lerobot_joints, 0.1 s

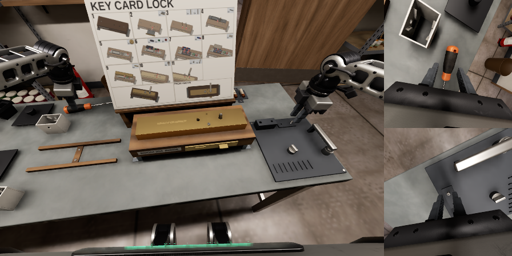R joints 68 60 -77 78 -99 81 -69, 483 -403 42, 0 0 -100, -100 7 0, 22. L joints 81 43 -97 50 -106 74 121, 574 460 52, 8 31 -95, 94 29 17, 46. Torso joints 392. Base. Head -1 53. Camera 114 -2 468, 60 -1 -80, -2 -100 0
{"right_j1.pos": 67.9, "right_j2.pos": 59.8, "right_j3.pos": -77.5, "right_j4.pos": 77.7, "right_j5.pos": -99.1, "right_j6.pos": 81.1, "right_j7.pos": -68.8, "right_grip.pos": 20, "left_j1.pos": 81.3, "left_j2.pos": 43.1, "left_j3.pos": -97.5, "left_j4.pos": 50.5, "left_j5.pos": -105.9, "left_j6.pos": 74.2, "left_j7.pos": 120.8, "left_grip.pos": 42, "t1.pos": 391.6, "forward.pos": 0.0, "left.pos": 0.0, "turn_left.pos": 0.0, "pan.pos": -1.3, "tilt.pos": 52.8}

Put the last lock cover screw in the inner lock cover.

{"right_j1.pos": 69.0, "right_j2.pos": 59.7, "right_j3.pos": -80.8, "right_j4.pos": 77.5, "right_j5.pos": -98.1, "right_j6.pos": 79.0, "right_j7.pos": -68.4, "right_grip.pos": 20, "left_j1.pos": 81.3, "left_j2.pos": 43.1, "left_j3.pos": -97.5, "left_j4.pos": 50.5, "left_j5.pos": -105.9, "left_j6.pos": 74.2, "left_j7.pos": 120.8, "left_grip.pos": 42, "t1.pos": 391.1, "forward.pos": -0.1, "left.pos": 0.0, "turn_left.pos": 0.0, "pan.pos": -1.3, "tilt.pos": 52.8}
